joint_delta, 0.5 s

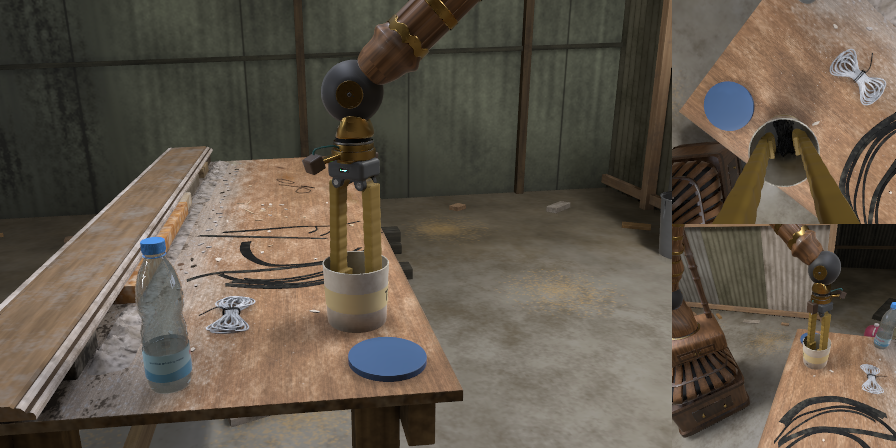R joints -34 33 100 0 47 121, 733 475 63, 0 0 -100, 100 4 0, 35. Camera 135 1207 462, 63 -72 -29, -76 -65 -3

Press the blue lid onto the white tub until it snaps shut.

R458464459438613538540
